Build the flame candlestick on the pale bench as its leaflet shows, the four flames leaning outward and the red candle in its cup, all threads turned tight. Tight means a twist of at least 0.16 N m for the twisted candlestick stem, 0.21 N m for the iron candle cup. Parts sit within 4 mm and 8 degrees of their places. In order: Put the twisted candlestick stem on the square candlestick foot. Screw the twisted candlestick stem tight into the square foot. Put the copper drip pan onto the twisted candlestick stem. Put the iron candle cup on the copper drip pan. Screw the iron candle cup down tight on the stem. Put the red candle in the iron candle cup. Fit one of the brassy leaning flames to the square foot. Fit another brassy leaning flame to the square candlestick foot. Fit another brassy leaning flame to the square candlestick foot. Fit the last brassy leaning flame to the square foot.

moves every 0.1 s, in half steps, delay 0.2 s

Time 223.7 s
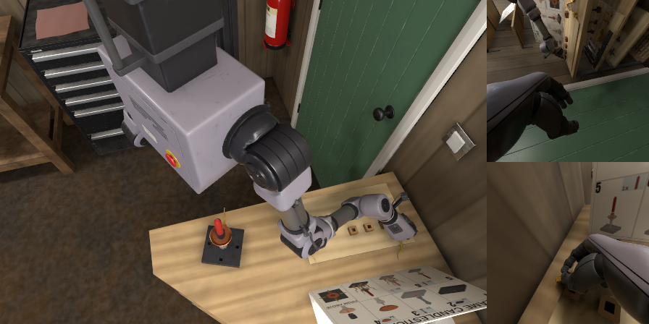C559 R646767348560567544540523411000t515543622i521551623m505544566r488541559l472539554e538705317 L517734463570553547444501583033t515477624i523430625m505430625r489460566l473462559e413705406

Rt502514493i499486493m500500498r500501498
R499502498t502511494i499488494m500500498r500501498l500500498
R498502492t501502498i500497498m500501497r500501498l500501498
R498502483t500493502i500505502r500501498l500501498
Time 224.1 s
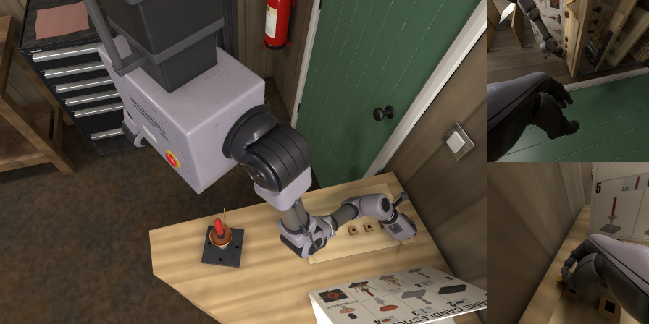C559 R647767348560567544540523411000t514545621i521551623m505545563r488543556l472540551e538705317 L517734463570553547444501583033t515477624i523430625m505430625r489460566l473462559e413705406

R499502480m500500501r500500501l500500501
R499500480m500499504r500499503l500499503
R499500480t501505498i500495498m500498505r500498504l500498504
R499500480t502515494i499485493m500499503l500499502
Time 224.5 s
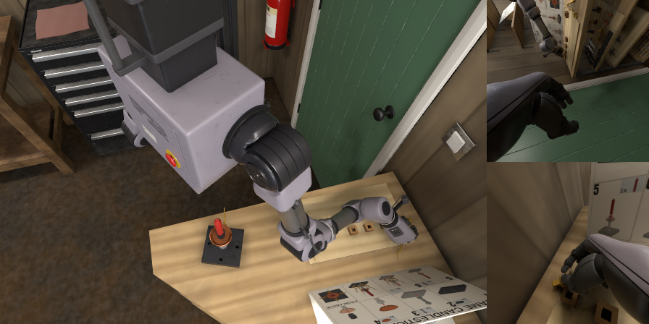C559 R646767345560567544540523411000t514538623i521556625m505545563r488543556l472540551e538705313 L517734463570553547444501583033t515477624i523430625m505430625r489460566l473462559e413705406

R502498481t503520492i499481491m500500499r500499500l500499500
R502498481t502514494i499487493r500501498l500501498
R500492487t502504498i500496498m500500497
R499480494t501495502i500504502m500500497r500501498l500501498
